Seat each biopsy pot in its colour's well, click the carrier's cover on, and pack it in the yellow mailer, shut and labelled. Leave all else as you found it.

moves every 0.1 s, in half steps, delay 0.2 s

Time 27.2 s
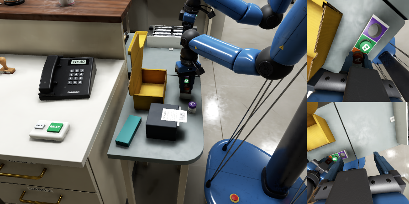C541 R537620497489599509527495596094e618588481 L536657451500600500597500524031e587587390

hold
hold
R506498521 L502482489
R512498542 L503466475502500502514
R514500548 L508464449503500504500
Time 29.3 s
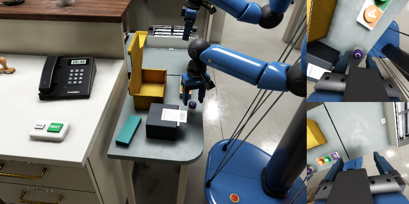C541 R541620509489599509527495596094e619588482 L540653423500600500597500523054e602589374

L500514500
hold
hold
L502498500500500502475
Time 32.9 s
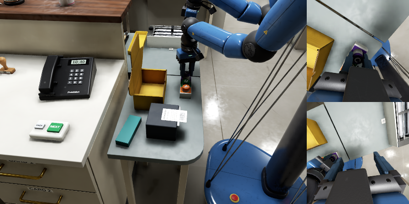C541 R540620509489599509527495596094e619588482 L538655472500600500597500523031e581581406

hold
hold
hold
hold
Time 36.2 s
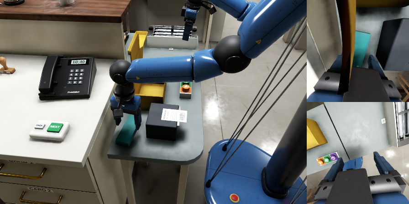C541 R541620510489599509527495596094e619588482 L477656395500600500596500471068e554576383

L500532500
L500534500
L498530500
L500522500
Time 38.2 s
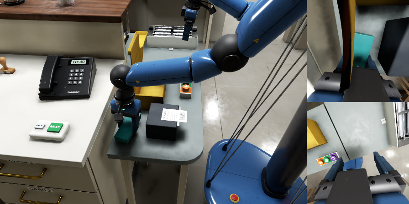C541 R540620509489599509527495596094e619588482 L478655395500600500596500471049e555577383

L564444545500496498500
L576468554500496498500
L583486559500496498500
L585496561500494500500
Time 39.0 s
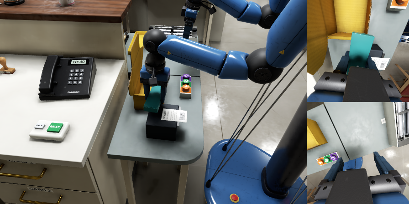C541 R540620510489599509527495596094e619588482 L505639415499600499597501476049e579586384

L566502579500494500500
L563502581502494500500
L559502584502494500500
L554502587502494498500
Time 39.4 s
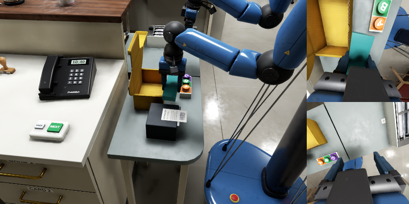C541 R540620509489599509527494596094e619588482 L520640431499600499598500481049e586587385

L548502588502492498500
L542502588500492500500
L532508571
L519520547502498500500
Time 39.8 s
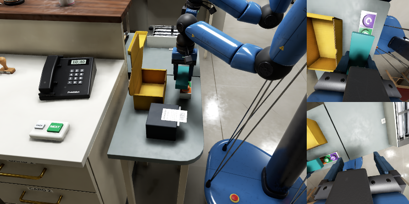C541 R541620509489599509527494596094e619588482 L532640449500600500599500486049e586586391

L509524525
L504520509
L500512502
hold
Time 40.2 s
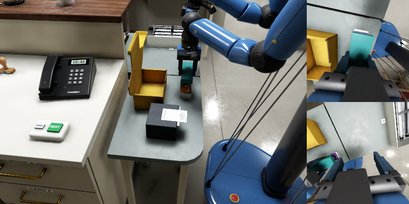C541 R540620510489599509527495596094e619588482 L537645461500600500599500488049e585585397

L500500500
hold
hold
L500518498500498500500
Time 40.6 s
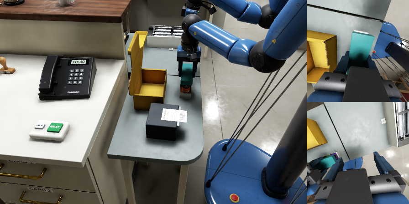C541 R540620509489599509527495596094e619588482 L537646461500600500599500488049e584585397

L500536498
L500540498
L500536500
L500528500
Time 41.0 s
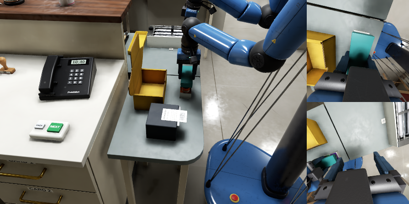C541 R541620510489599509527495596094e619588482 L537650461500600500599500489049e584585397

L500522500
L500520500
L502518500
L502524500
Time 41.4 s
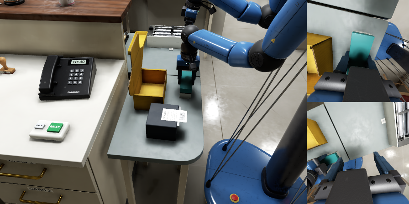C541 R540620510489599509527495596094e619588482 L537657461500600500599500489049e584584397

L502530500
hold
L502526498
L502514498
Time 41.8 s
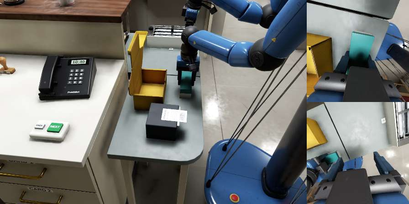C541 R541619509489599509527494596094e619588482 L537657461499600501599501489050e583584398

L502500498
L502484498
L502466500
L502452500
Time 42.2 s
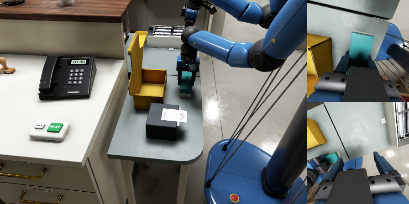C541 R541620510489599509527495596094e619588482 L537658461500600501599500489049e584585397

L502450498
L500460498
L500476500
L500490502
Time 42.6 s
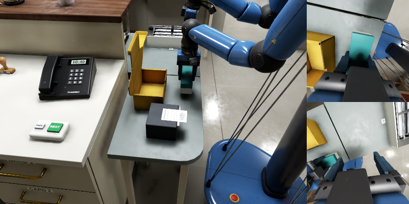C541 R540619510489599509527495596094e619588482 L537649461500600500599500489049e585585397

L500496500
L500498500
hold
L500496500
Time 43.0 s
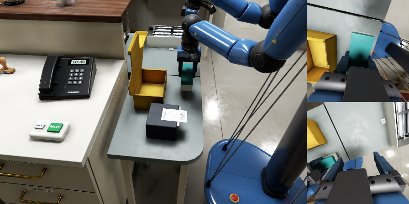C541 R540620510489599509527495596094e619588482 L537646461500600500599500489049e585585396

L487482496
L472466493
L449454490
L429450483
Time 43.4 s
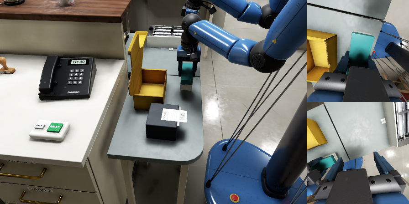C541 R541619509489599509527495596094e619588482 L536644461500600500599500489049e584585397

L416454476
L409466473
L407480471
L409492471
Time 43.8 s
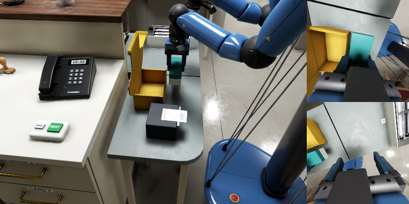C541 R540620510489599509527495596094e619588482 L522635457500600500599500489049e577582399

L428500475
L449502481
L471504489
L485504495
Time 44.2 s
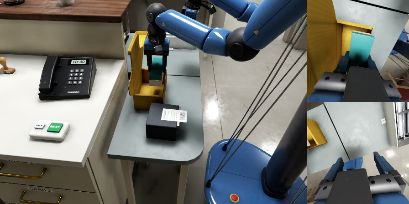C541 R540620510489599509527495596094e619588482 L503633451500600500599500489049e566578402

L493502497
hold
hold
L502522502
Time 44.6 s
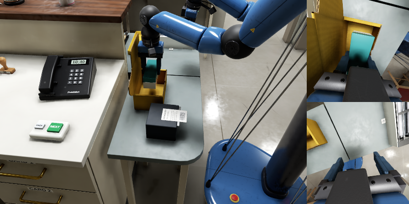C541 R540620510489599509527495596094e619588482 L498634449500600500599500489049e563576402

L502548502500502500500
L502568500
L500576500
L502568500
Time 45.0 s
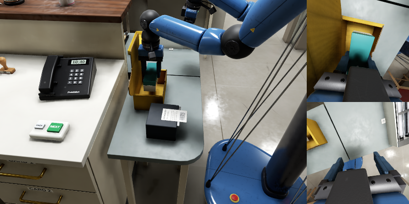C541 R540620509489599509527495596094e619588482 L498639449500600500599500489049e563576402

L502552500
L500532500
L500518500500500500510
hold
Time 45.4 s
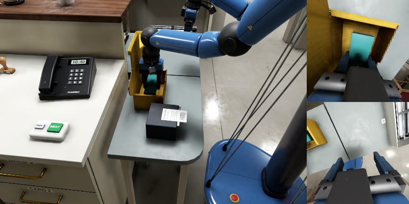C541 R540620510489599509527495596094e619588482 L499655449500600500599500488049e560574404

hold
hold
hold
hold
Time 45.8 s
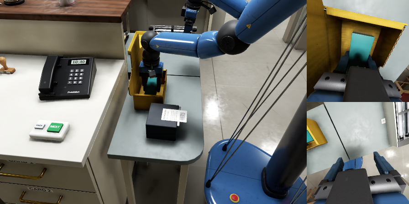C541 R540620509489599509527495596094e619588482 L498657449500600500599500488059e560574404

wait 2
R495496497498486500500 L501478496
R484494493498470502460 L500454490502500500476
R464494485498458502460 L501436473506500499500
R446498474496450503460 L503426453508500498500
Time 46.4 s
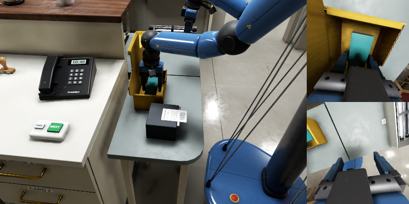C541 R540619509489599508523495597094e618588482 L498655449500600500599500488059e561575404

R435498470496446503500 L504426438510500500500
R431500469496446503460 L502428428514500497500
R431500469496446503471 L500432425516500497500
R433498472496446503500 L494434426516500497500
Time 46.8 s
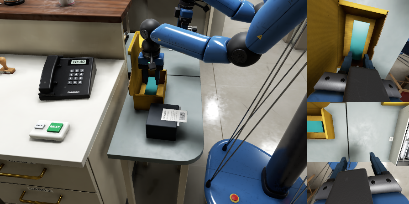C541 R529619505485599501487497599064e611587484 L499640440500600506599501488035e567580395

R435498472494448503500 L478438429518500497500
R437498471494448503500 L459442435522500498500
R437498471496446503500 L438456443526500497500
R437496471496446503500 L426470455526500495500
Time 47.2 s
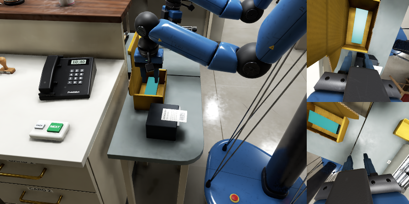C541 R515619498485599492449500586035e598583486 L497625424502598519599500488035e569583386

R438496473496448503500 L431482471520500496500
R438496475496448503500 L448492484514500499500
R440496473496446503500 L471500496510500500500
R446494476496448503500 L488502502508500500500
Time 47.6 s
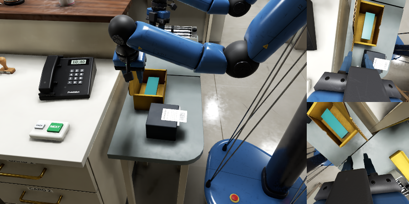C541 R499618491490598482416501554035e580574488 L481618414505593538599500488035e556577381

R460496481496456503500 L496502501
R473500487496466503500
R486502492498478502500
R495502497498486502500
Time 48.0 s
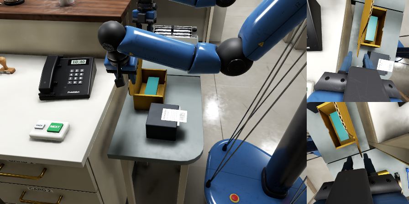C541 R488618486496597477402501520035e569565488 L478618414505591542599500488035e554576380

R500502498
hold
hold
R499512494 L503512507500498500500
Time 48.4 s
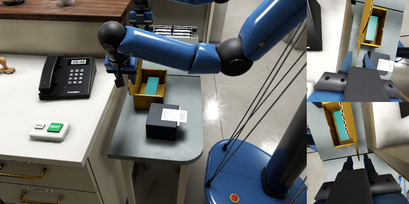C541 R487619486497597476401500511035e568564488 L478618414505591542599500488035e554576380

R498528488502498500483 L505526517500498498483
R498534488 L503530518
R498530490 L503528514
R501522494 L502522510
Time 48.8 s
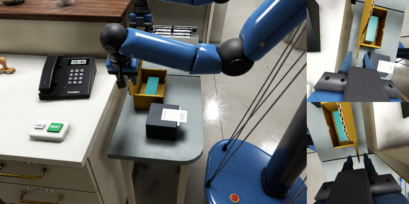C541 R487623484498597476401500510035e567564487 L479622416505591542599499489035e555576381

R502514498500500500481 L502512508500500502477
L501504504
hold
hold
